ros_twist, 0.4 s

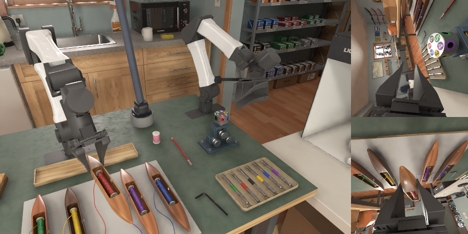R 310 -265 103, 51 8 -85, -10 99 3, 34. L 336 214 185, 62 -73 -28, -1 35 -94, 30. Camera 840 -315 546, -75 43 -51, 50 86 -1

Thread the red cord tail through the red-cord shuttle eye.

right_twist: {linear: {x: 0.000, y: 0.038, z: 0.215}, angular: {x: 0.18, y: -0.28, z: 0.61}}
right_gripper: {position: 0.029}
left_twist: {linear: {x: 0.038, y: -0.192, z: 0.087}, angular: {x: 0.44, y: -1.14, z: -0.84}}
left_gripper: {position: 0.030}
